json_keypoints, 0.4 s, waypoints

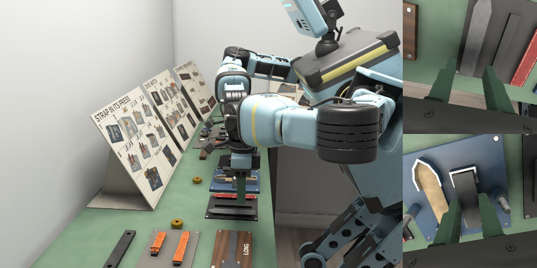R 389 65 46, 0 0 -100, -4 -100 0, 23. L 371 304 64, 0 0 -100, -4 -100 0, 35. Base. Camera 379 1186 500, 10 -95 -30, -100 -10 -2
{"right": {"points": [388.9, 65.4, 166.2, 389.6, 87.0, 46.2, 387.8, 43.7, 46.3]}, "left": {"points": [370.6, 303.8, 184.2, 369.6, 276.4, 64.1, 371.8, 331.8, 64.3]}, "base": [0.0, 0.0, 0.000]}

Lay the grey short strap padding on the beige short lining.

{"right": {"points": [387.7, 65.4, 159.5, 388.5, 85.6, 39.5, 386.8, 45.2, 39.5]}, "left": {"points": [393.0, 301.9, 153.3, 392.0, 274.6, 33.2, 394.1, 330.0, 33.4]}, "base": [0.0, 0.1, 0.000]}
